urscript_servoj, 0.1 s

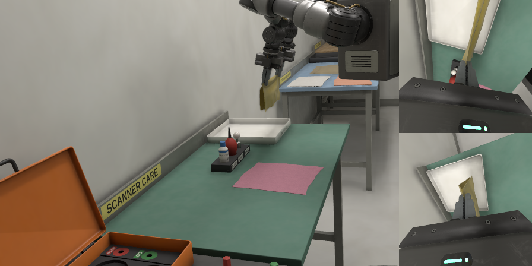R joints 109 18 -119 85 -58 9 48, 642 -152 273, 24 10 -97, -90 -36 -26, 2. L joints 110 0 -115 92 -70 6 112, 563 48 273, 23 9 -97, -90 -36 -25, 2. Torso joints 867. Base. Camera -708 1607 625, 72 -65 -27, -69 -72 -10
servoj([1.8989, 0.3103, -2.0751, 1.4908, -1.0097, 0.1532, 0.8322]) # right
rq_move(249) # right
servoj([1.9258, 0.0016, -2.0070, 1.5981, -1.2265, 0.1066, 1.9510]) # left
rq_move(249) # left
set_torso([0.867])
set_base([0.000, 0.000, 0.0000])

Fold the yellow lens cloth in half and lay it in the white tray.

servoj([1.9028, 0.3157, -2.0729, 1.5054, -1.0115, 0.1467, 0.8399]) # right
rq_move(254) # right
servoj([1.9291, 0.0020, -2.0038, 1.6093, -1.2294, 0.1039, 1.9601]) # left
rq_move(255) # left
set_base([0.043, 0.000, 0.0026])
